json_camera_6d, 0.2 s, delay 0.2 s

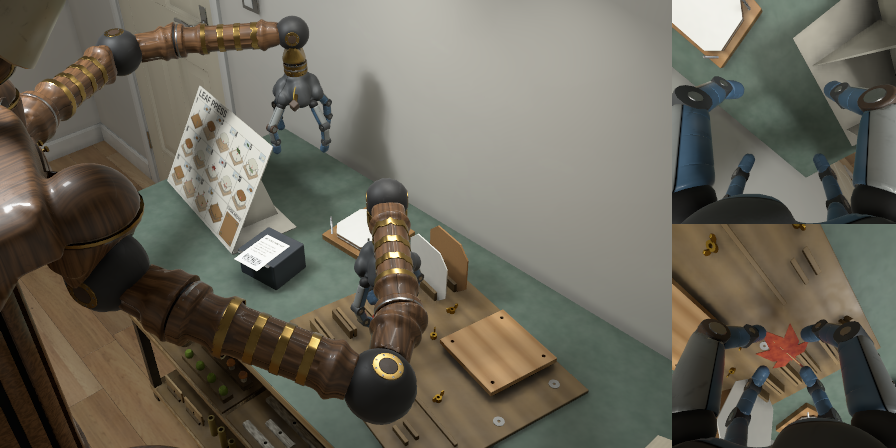R 109 181 1563, 5 80 60, -59 -46 67, 78, tips 0 -48 179, 46 0 179, 0 50 179, -47 0 178. L -90 -235 1970, 6 80 60, -72 45 -53, 151, tips 0 85 179, 85 0 179, 0 -85 179, -85 0 179. Base. Camera 1193, -5 -80 -60
{"right": {"position": [0.109, 0.181, 1.563], "rotation": [-0.807, 0.383, -0.449, -0.588, -0.458, 0.666], "gripper": 0.078, "thumb": [0.000, -0.048, 0.179], "index": [0.046, 0.000, 0.179], "middle": [0.000, 0.050, 0.179], "ring": [-0.047, 0.000, 0.178]}, "left": {"position": [-0.090, -0.235, 1.970], "rotation": [0.689, 0.404, -0.602, -0.723, 0.445, -0.528], "gripper": 0.151, "thumb": [0.000, 0.085, 0.179], "index": [0.085, 0.000, 0.179], "middle": [0.000, -0.085, 0.179], "ring": [-0.085, 0.000, 0.179]}, "base": [0.000, 0.000, 0.000]}

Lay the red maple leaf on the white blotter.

{"right": {"position": [0.100, 0.117, 1.641], "rotation": [-0.777, 0.410, -0.477, -0.627, -0.446, 0.639], "gripper": 0.075, "thumb": [0.000, -0.047, 0.178], "index": [0.045, 0.000, 0.178], "middle": [0.000, 0.048, 0.179], "ring": [-0.048, 0.000, 0.178]}, "left": {"position": [-0.145, -0.297, 2.003], "rotation": [0.690, 0.406, -0.599, -0.722, 0.444, -0.530], "gripper": 0.151, "thumb": [0.000, 0.085, 0.179], "index": [0.085, 0.000, 0.179], "middle": [0.000, -0.085, 0.179], "ring": [-0.086, 0.000, 0.179]}, "base": [0.000, 0.000, 0.000]}
